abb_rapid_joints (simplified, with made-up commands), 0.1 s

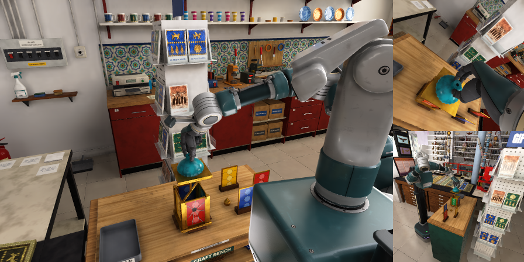R joints 127 3 -107 99 86 -66 86, 482 181 1094, 1 1 -100, 97 23 1, 21, tips 15 29 124, 23 65 125, 6 65 126, -10 40 59, -22 41 53. Torso joints 669. Base. Camera -198 266 1482, 91 -15 -40, -17 -99 -2
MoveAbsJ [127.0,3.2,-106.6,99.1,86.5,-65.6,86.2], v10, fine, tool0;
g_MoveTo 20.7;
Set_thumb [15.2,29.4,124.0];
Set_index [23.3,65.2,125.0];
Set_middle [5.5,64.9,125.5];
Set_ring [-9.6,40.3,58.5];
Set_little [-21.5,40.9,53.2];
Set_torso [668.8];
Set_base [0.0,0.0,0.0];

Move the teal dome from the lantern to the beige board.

MoveAbsJ [126.8,3.8,-105.6,93.6,89.0,-66.3,79.5], v300, fine, tool0;
g_MoveTo 5.9;
Set_thumb [16.2,44.0,120.0];
Set_index [22.4,58.6,123.1];
Set_middle [5.5,56.5,122.5];
Set_ring [-9.7,41.1,56.9];
Set_little [-21.4,41.4,51.8];
Set_base [-0.1,0.0,0.0];
